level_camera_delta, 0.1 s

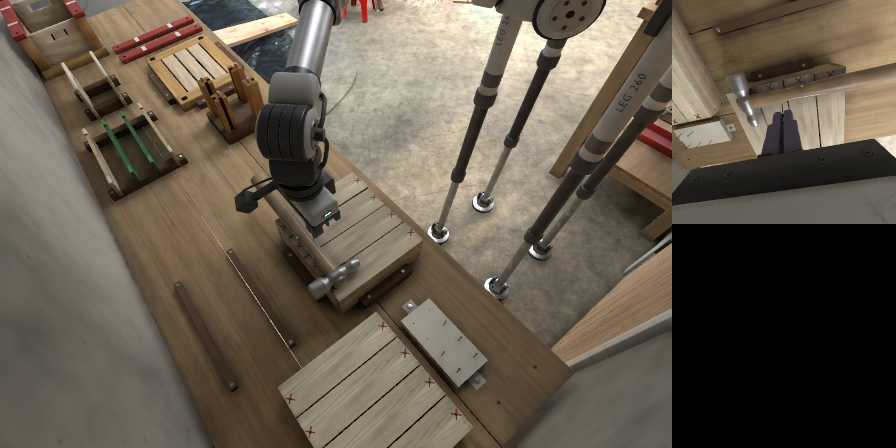R -74 541 343, 3 100 2, -60 1 80, 2. Base. Camera 686, -6 84 54, 100 7 0

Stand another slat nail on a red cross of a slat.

R460505533498500502498 B500500500
